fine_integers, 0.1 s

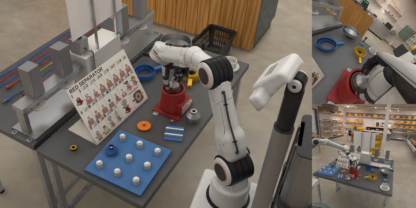R 477 -496 926, -1 -1 -100, -22 -97 1, 64, tips 21 24 176, 34 109 178, 9 109 178, -14 58 88, -31 56 80. Base. Camera -19 950 2086, 29 -71 -65, -93 -38 0
47699,-49622,92578,31142,-3517,-105,6405,2125,2380,17641,3403,10889,17778,917,10941,17794,-1432,5822,8845,-3092,5587,7971,0,0,0

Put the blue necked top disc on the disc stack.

47756,-49465,94858,31152,-3451,-110,6396,2145,2402,17644,3398,10857,17776,912,10917,17792,-1432,5824,9134,-3022,5595,8075,4,24,1
